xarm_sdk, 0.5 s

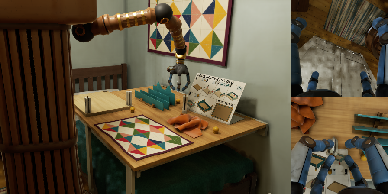R 278 -890 189, 0 1 -100, 94 -33 0, 46, tips 0 -32 179, 33 0 179, 0 33 179, -33 0 179. L 664 327 40, 0 0 -100, 0 -100 0, 195, tips 0 110 179, 110 0 179, 0 -110 179, -110 0 179. Base. Camera -1393 -290 645, 94 -20 -29, -20 -98 2
right.set_servo_cartesian([277.9, -890.0, 188.9, -179.9, -0.6, 70.5])
right.set_gripper_position(199)
right.move_thumb(0.0, -32.4, 178.6)
right.move_index(32.5, 0.4, 179.0)
right.move_middle(-0.3, 33.0, 178.7)
right.move_ring(-32.5, 0.2, 178.9)
left.set_servo_cartesian([664.1, 327.2, 39.7, -179.9, 0.0, 0.0])
left.set_gripper_position(850)
left.move_thumb(0.0, 109.7, 178.8)
left.move_index(109.8, 0.0, 178.8)
left.move_middle(0.0, -109.8, 178.8)
left.move_ring(-109.8, 0.0, 178.8)
base.move(0.0, 0.0, 0.0)

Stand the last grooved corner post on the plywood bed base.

right.set_servo_cartesian([270.0, -943.6, 178.7, -179.8, 0.2, 68.1])
right.set_gripper_position(200)
right.move_thumb(0.0, -32.5, 178.6)
right.move_index(32.4, 0.4, 179.0)
right.move_middle(-0.3, 32.9, 178.7)
right.move_ring(-32.4, 0.2, 178.9)
left.set_servo_cartesian([663.8, 327.3, 39.7, -179.9, -0.1, 0.0])
base.move(-0.1, 0.0, 0.0)
